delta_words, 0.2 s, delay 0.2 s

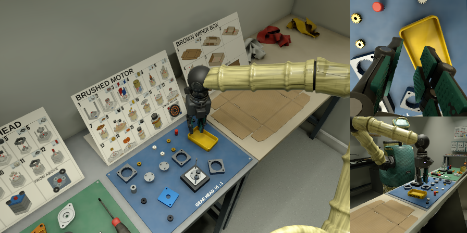R 87 788 670, -1 100 0, 98 1 18, 27. Camera 890, 1 74 67, 100 -1 0

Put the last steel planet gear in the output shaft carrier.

R right 1 down 38 away 91 ccw 4
